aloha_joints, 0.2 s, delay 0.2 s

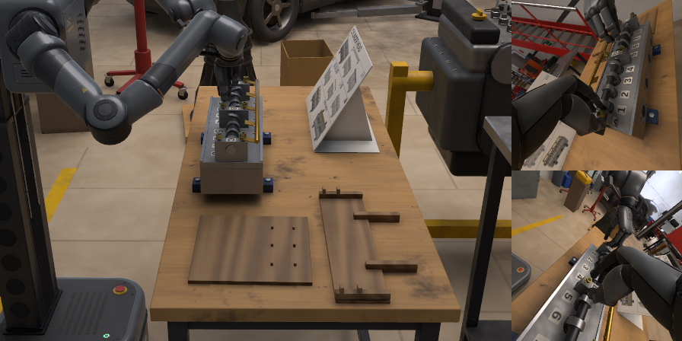R joints 42 43 -23 109 91 -89 -36, 525 -85 220, 0 5 -100, -5 100 5, 20, tips 17 29 123, 25 65 125, 6 65 125, -13 40 67. L joints 57 87 -63 134 71 -41 22, 517 147 193, 7 -2 -100, -69 72 -6, 20, tips 17 -29 124, 25 -65 124, 6 -65 125, -13 -40 66. Torso joints 676. Base. Camera 618 -1826 865, 0 89 -45, 100 1 0
[0.992, 1.517, -1.108, 2.330, 1.235, -0.709, 0.384, 0.21, 0.017, -0.029, 0.124, 0.025, -0.065, 0.124, 0.006, -0.065, 0.125, -0.013, -0.040, 0.066, 0.738, 0.751, -0.404, 1.904, 1.591, -1.560, -0.626, 0.21, 0.017, 0.029, 0.123, 0.025, 0.065, 0.125, 0.006, 0.065, 0.125, -0.013, 0.040, 0.067, 0.676, 0.000, 0.000, 0.000]

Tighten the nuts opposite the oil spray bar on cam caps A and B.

[0.943, 1.425, -1.126, 2.408, 0.743, -1.035, 1.159, 0.20, 0.017, -0.029, 0.124, 0.026, -0.066, 0.124, 0.006, -0.066, 0.125, -0.013, -0.040, 0.066, 0.805, 0.689, -0.438, 1.797, 1.681, -1.648, -0.817, 0.21, 0.017, 0.029, 0.123, 0.025, 0.065, 0.125, 0.006, 0.065, 0.125, -0.013, 0.040, 0.067, 0.677, 0.000, 0.000, 0.000]
